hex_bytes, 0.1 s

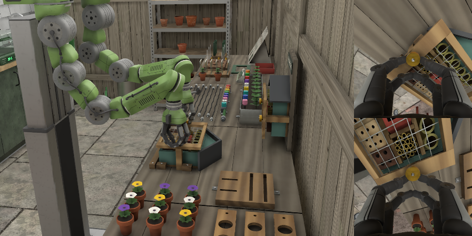R -26 646 1432, 0 100 -1, 87 0 -50, 16, tips 17 -15 145, 18 17 145, -18 5 141, -18 -6 141. L 13 645 1679, 0 100 0, 54 0 -84, 23, tips 18 19 146, 18 -20 146, -18 -4 141, -18 6 141. Base. Camera 771, -1 35 94, 100 3 0

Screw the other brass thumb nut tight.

800800800800800800FC98008008008008008008008008008008008007FE7FB7FD8037FF875EFE800800800800800800800800800800800800800800800
